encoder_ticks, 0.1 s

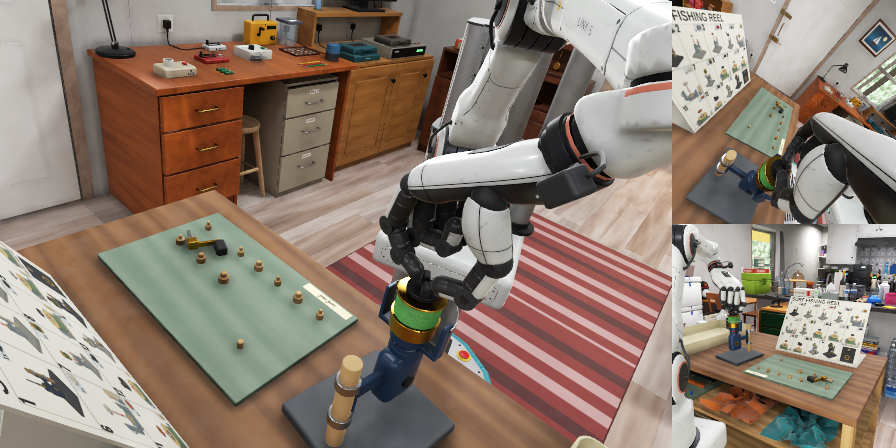R joints -19 25 69 -83 142 74, 606 60 214, -1 2 -100, -41 -91 -1, 3, tips 24 49 154, 25 84 156, 9 63 93, -14 59 82, -31 58 75. Torso joints 440. Base. Camera 1015 96 520, -79 -30 -53, -43 89 15
1833,2334,2835,1103,3664,2885,3,24,49,154,25,84,156,9,63,93,-14,59,82,-31,58,75,440,0,0,2048

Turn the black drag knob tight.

1818,2295,2893,1147,3558,2896,7,24,46,154,25,87,156,9,63,93,-14,58,83,-30,58,75,440,0,0,2048
